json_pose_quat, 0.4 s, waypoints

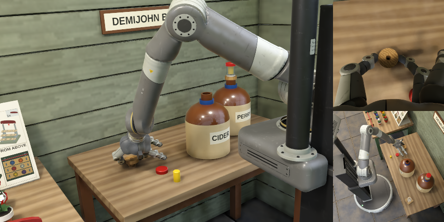R 581 346 35, 63 -7 -77, -12 -99 0, 53, tips 0 -40 176, 30 125 157, 0 36 178, -30 124 157. Camera -585 755 612, 85 -42 -30, -46 -89 -6
{"arm": {"position": [0.581, 0.346, 0.035], "rotation": [0.019, 0.939, -0.055, 0.339], "gripper": 0.053, "thumb": [0.000, -0.040, 0.176], "index": [0.030, 0.125, 0.157], "middle": [0.000, 0.036, 0.178], "ring": [-0.030, 0.124, 0.157]}}

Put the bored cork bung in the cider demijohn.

{"arm": {"position": [0.581, 0.345, 0.039], "gripper": 0.034, "thumb": [0.000, -0.026, 0.173], "index": [0.030, 0.119, 0.162], "middle": [0.000, 0.015, 0.172], "ring": [-0.030, 0.119, 0.162]}}
